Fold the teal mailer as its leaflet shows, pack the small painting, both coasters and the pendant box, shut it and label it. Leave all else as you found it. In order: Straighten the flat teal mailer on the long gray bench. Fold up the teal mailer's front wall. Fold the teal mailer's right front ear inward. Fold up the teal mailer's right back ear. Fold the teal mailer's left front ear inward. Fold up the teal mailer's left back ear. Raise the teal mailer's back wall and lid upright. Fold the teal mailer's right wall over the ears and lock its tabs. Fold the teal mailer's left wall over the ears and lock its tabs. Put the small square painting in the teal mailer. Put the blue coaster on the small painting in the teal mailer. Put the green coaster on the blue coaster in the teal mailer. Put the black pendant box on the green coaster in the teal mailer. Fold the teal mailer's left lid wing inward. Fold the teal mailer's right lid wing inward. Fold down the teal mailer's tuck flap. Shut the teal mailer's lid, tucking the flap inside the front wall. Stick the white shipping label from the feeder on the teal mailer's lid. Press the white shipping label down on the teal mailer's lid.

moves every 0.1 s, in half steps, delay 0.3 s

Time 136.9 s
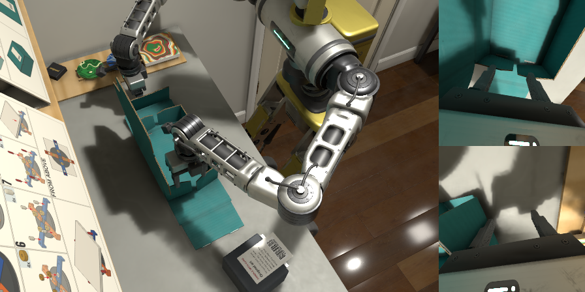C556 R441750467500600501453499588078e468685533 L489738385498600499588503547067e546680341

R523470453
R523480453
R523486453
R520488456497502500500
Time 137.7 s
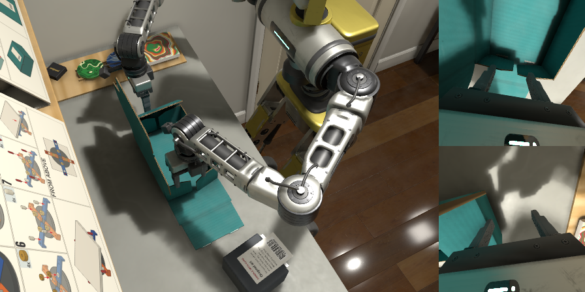C556 R450737451500600497453502588080e464680523 L489738385497600499588503547066e546680341

R517506461458508513500
R520508456464508513488
R523506453473508515500
R523506453486508520500e496514483
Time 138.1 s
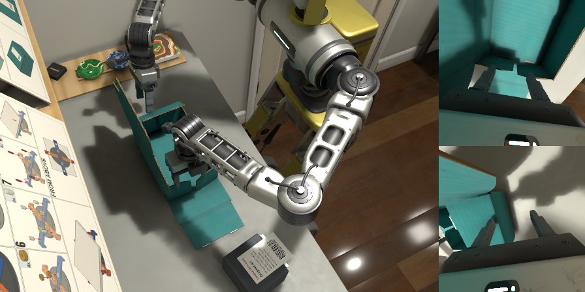C556 R452735446493594465455528585073e469683535 L488738385497600499588503547066e546680341

R521514458506506522500e481510453
R515522468523504520500
R506536482531502518500
R499546493530500516497
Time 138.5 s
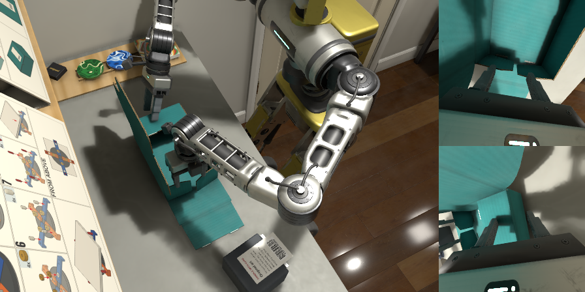C556 R458736437478585452456535582062e471687537 L488738385497600499588503547066e546680341

R497532500519500510500
hold
R497504500
hold
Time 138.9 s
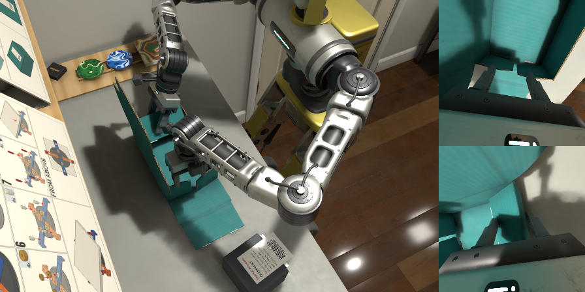C556 R459743434466589470453512588059e466690522 L488738385497600499588503547066e546680341

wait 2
R491512511512500505500
R484522522519500510460
R484524522515500508460
R486526520510502502460
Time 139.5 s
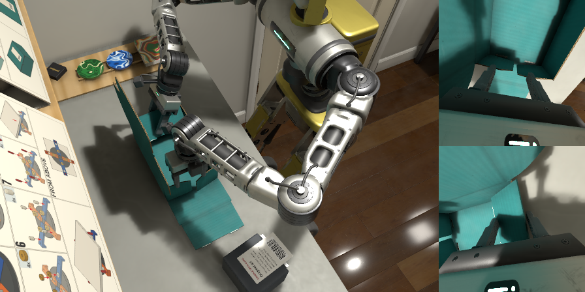C556 R459744434466589471454511588059e466690521 L488738385497600499588503547066e546680341

R489518509504500502482
R491522508
R494522502
R496524498
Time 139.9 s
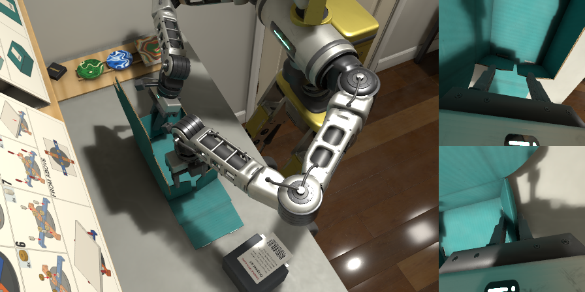C556 R458747437462590478453501588022e466691519 L488738385497600499588503547066e546680341

R496532498
R497540500
R499544498
R499548498
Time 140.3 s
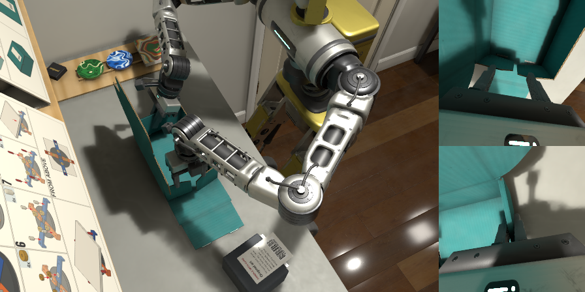C556 R457748438460589478453500588010e466691520 L488738385497600499588503547066e546680341

R500548497
R502548499e503512495
R502548499502500496500
hold
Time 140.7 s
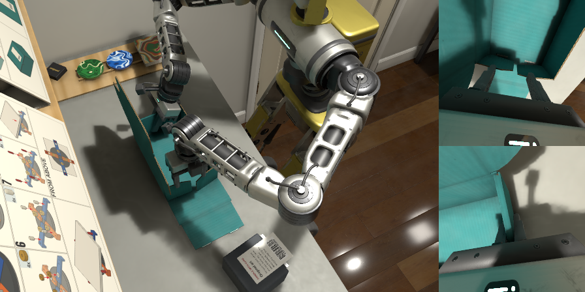C556 R457752438459589479453500588009e467693520 L488738385497600499588503547066e546680341

hold
hold
hold
L502524499
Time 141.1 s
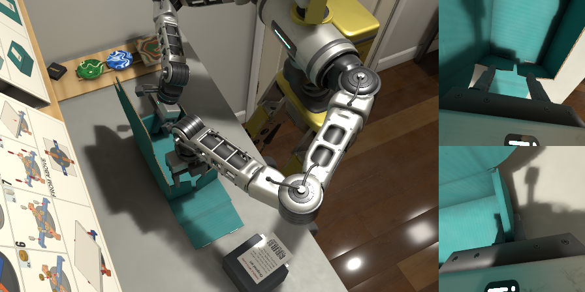C556 R457754438461590480453500588010e466693519 L489738385497600499588503547066e546680341

L500514497502494493460
L508482493502468496460
L520454483502438496460
L530458455502424499460
